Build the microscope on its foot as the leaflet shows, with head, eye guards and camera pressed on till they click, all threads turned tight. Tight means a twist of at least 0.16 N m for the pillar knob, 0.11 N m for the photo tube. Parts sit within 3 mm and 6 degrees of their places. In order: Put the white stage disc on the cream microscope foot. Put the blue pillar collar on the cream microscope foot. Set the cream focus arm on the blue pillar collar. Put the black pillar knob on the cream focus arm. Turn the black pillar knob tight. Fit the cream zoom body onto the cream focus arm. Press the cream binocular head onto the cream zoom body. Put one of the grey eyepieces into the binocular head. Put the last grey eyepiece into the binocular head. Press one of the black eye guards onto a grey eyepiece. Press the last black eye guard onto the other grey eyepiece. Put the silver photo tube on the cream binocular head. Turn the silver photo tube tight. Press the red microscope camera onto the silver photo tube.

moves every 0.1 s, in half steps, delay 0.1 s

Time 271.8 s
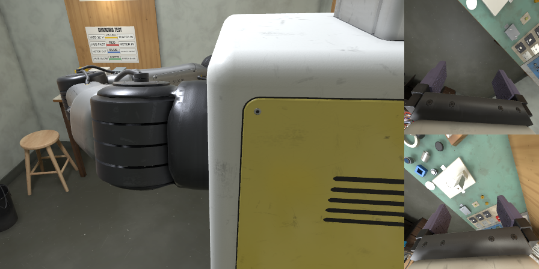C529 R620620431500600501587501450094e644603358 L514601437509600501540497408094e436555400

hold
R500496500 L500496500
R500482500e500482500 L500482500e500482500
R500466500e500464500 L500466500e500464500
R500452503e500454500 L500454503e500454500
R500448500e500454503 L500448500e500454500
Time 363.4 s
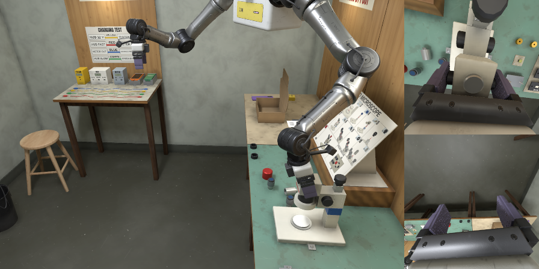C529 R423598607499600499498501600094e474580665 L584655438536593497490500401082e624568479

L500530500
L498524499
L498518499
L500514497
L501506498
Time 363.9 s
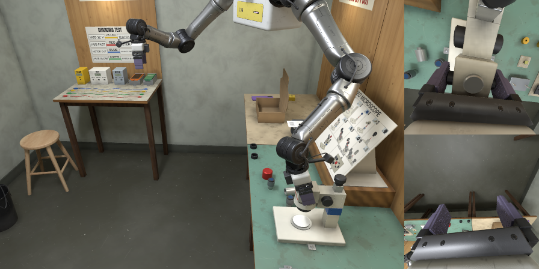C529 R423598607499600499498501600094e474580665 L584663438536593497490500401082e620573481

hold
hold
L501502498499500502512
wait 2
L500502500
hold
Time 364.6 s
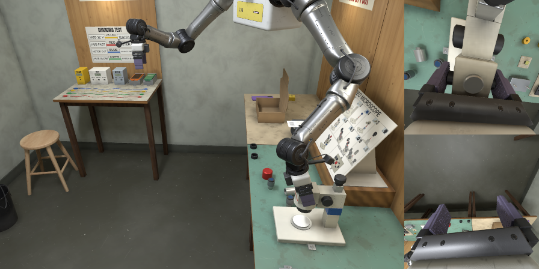C529 R423598607499600499498501600094e474580665 L584664438536593497490500400085e619574481

hold
L500500500500500500500
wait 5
L500500503
hold
L500500500
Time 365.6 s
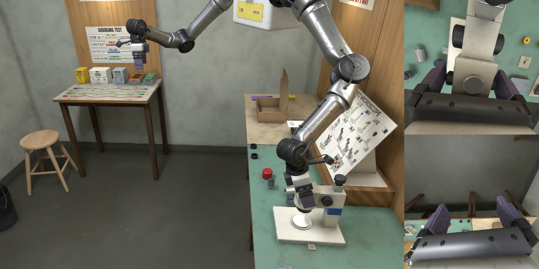C529 R423598607499600499498501600094e474580665 L584664438536593496490500401094e620574481

hold
hold
L490474503
L482446504
L477416507
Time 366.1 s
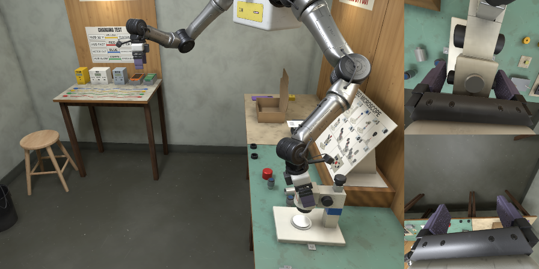C529 R423598607499600499498501600094e474580665 L583662438536593496490500401094e620573481

L479404524500500500460e538452481
L494432562500504500460
L513472602501504498460
L524502624501504498500
L526516625503506500500
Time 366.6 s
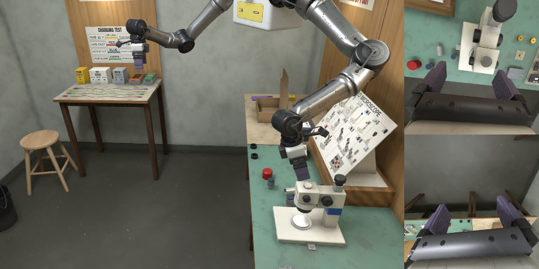C529 R423598607499600499498501600094e474580665 L581644451536593495488499401094e631562479

L526526622502506501462
L526530622500506500500
L526532622501506498500
L525532620503506500500e528532555
L527530618502506501500
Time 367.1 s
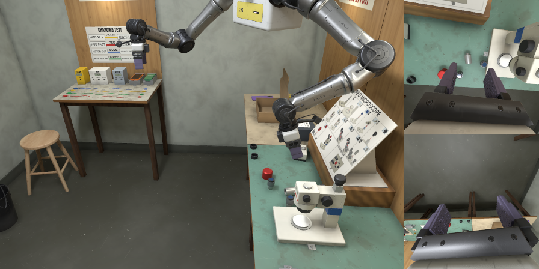C529 R423598607499600499498501600094e474580665 L588651487536593493481500402049e643567492

L527530621500504500500
L525532620500504500500
L525532620500506500500
L527532618500506500500
L528536616500506500500
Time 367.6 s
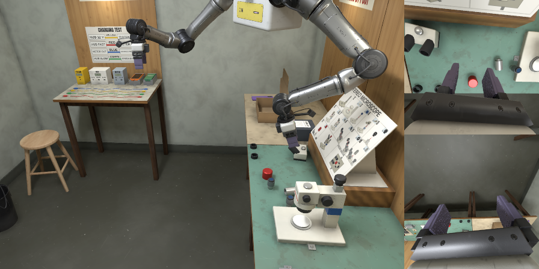C529 R423598607499600499498501600094e474580665 L595659517535593491477500403049e647574506

L526540615501506498500
L527542608501504498500
L521544583500504500500
L519542553
L510536523
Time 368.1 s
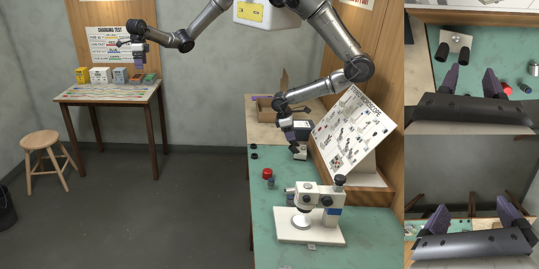C529 R423598607499600499498501600094e474580665 L602670546535593490472500404049e649582525

L506528505
L504516498
hold
hold
hold
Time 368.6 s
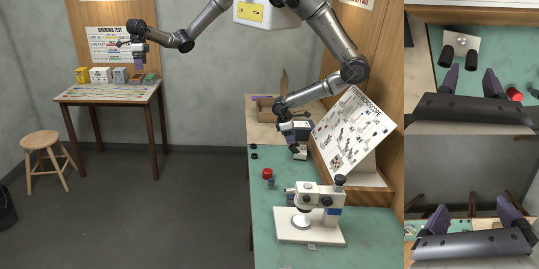C529 R423598607499600499498501600094e474580665 L604676549535593490472500404049e647584528

L501520498
L505542497
L507552498502500501500
L507548498
L507538498
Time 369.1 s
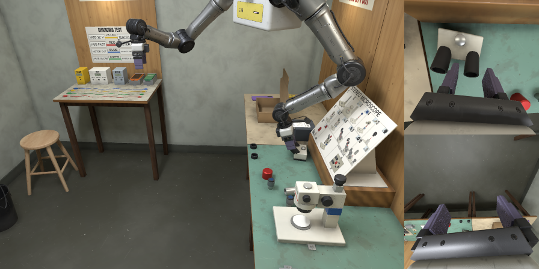C529 R423598607499600499498501600094e474580665 L605685548535593490472500404049e645586529

L504528498
L503514500
L500504500
hold
L500500500500500500460
L500500500500500500460
L500500500500500500460
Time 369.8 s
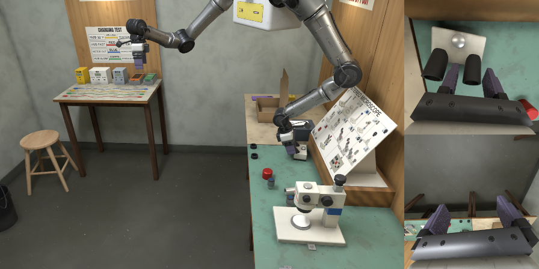C529 R423598607499600499498501600094e474580665 L606690548535593490472500404049e643589530

hold
L501500498500500500460
hold
hold
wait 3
L500500500
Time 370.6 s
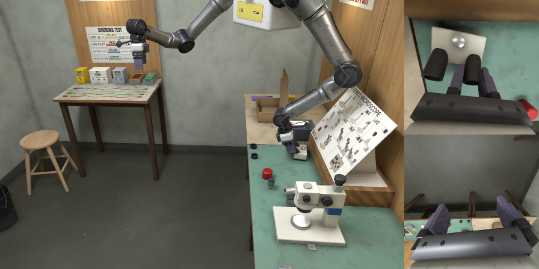C529 R423598607499600499498501600094e474580665 L606690548535593490472500404031e643589530

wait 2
L500470500
L499440494
L495416471501498498500
L483406444
L475414416498496499500
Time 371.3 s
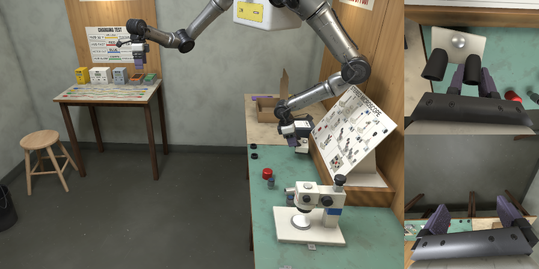C529 R423598607499600499498501600094e474580665 L605676544535593491473501404031e647584526

L471430398498494499500
L469444388
L468450383500496497500
L468454383500494497500
L466456381
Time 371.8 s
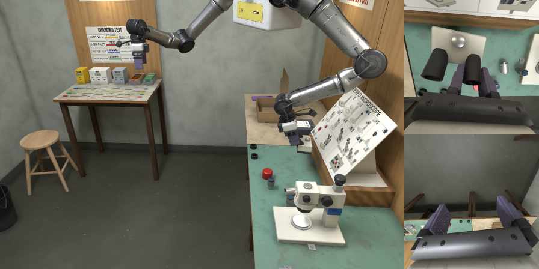C529 R423598607499600499498501600094e474580665 L596659515536593492477500403031e648574506

L466458381500496500500
L468458380498494499500
L468458380
L466456381500496497500e470472451
L466456381500494497500
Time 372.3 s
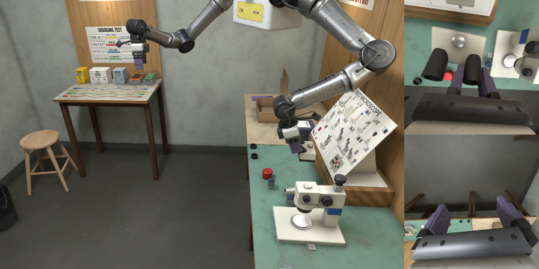C529 R423598607499600499498501600094e474580665 L587648483536593493481500402031e642564488

L466458381498494499500
L466458379498496499500
L466458379500496500500
L466462381500496500500
L468470386500494497500
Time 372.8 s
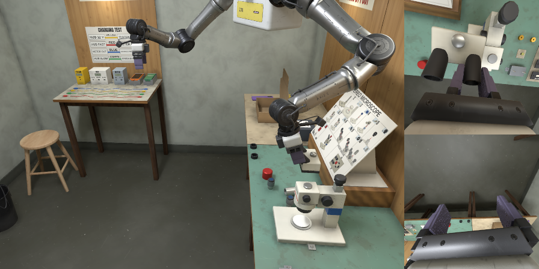C529 R423598607499600499498501600094e474580665 L578637450537593495486500401031e632558476

L473486405
L479504430498498499500
L490520464
L499524489
L502518501
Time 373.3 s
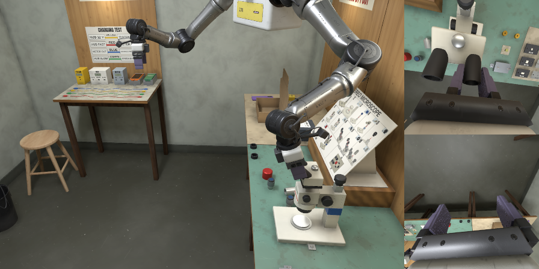C529 R423598607499600499498501600094e474580665 L572637431537593496489500401031e620561472

hold
hold
L499498502501500498500
hold
L500498500
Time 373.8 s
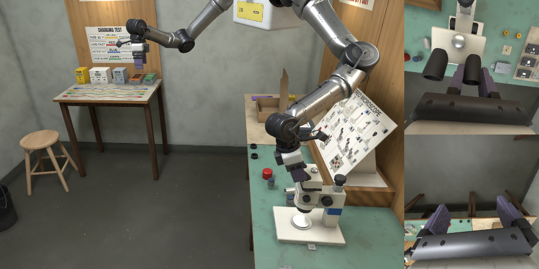C529 R423598607499600499498501600094e474580665 L573639431537593496489500401031e619563473

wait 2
L500506500
L500514500
L502516501
L503512500
L501508498
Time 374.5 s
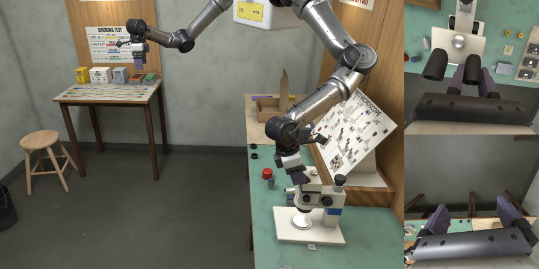C529 R423598607499600499498501600094e474580665 L573642431537593496489500401031e618564473

L498506499
L500504500
L500500500501500498500
hold
hold
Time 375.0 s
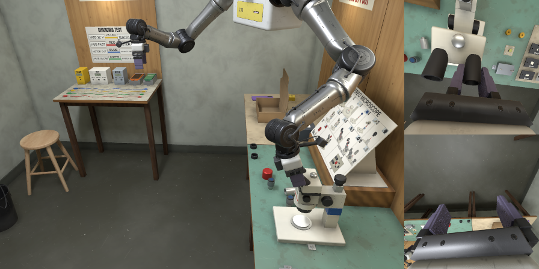C529 R423598607499600499498501600094e474580665 L573643431537593496489500401031e617565474

L503508500
L503516500
L506522499
L507530501
hold
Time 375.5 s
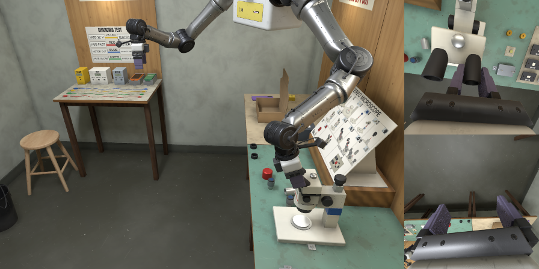C529 R423597607499600499498501600094e474580665 L573644431539592498490502401031e616566474

L509528505
hold
hold
L509518505
L508506506
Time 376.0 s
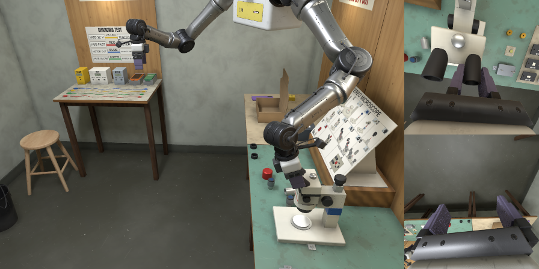C529 R423598607499600499498501600094e474580665 L572644430539592498490502401031e615567474

L506496505
L503488502
L500488500
L500488497
hold
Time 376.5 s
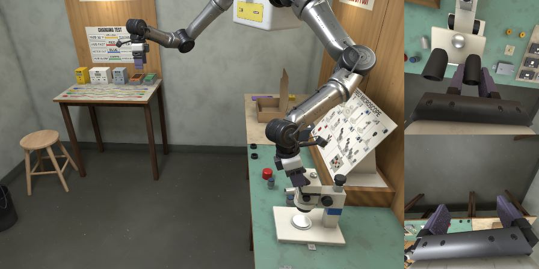C529 R423597607499600499498501600094e474580665 L573643431537593496489500401031e618565474

hold
hold
L500498497
L500506497501500498513
hold
hold
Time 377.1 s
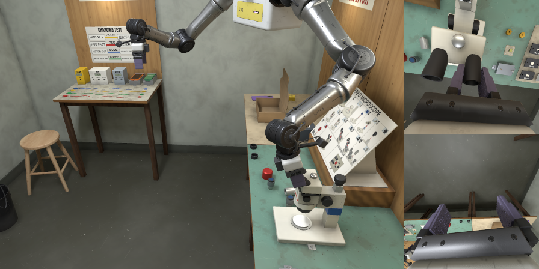C529 R423597607499600499498501600094e474580665 L573644431537593496489500401031e617566474

L500502500
hold
hold
hold
hold
L490474503
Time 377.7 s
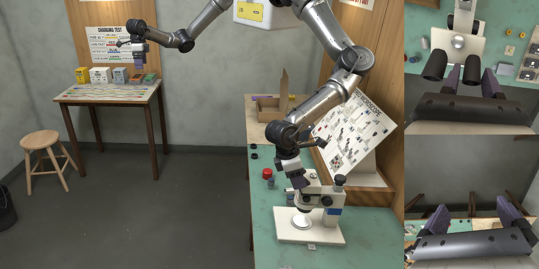C529 R423598607499600499498501600094e474580665 L573644431537593496489500401044e617566474

L479444504
L480410499
L487386500
L495374503500502500500e528432474
L498372506501504498500
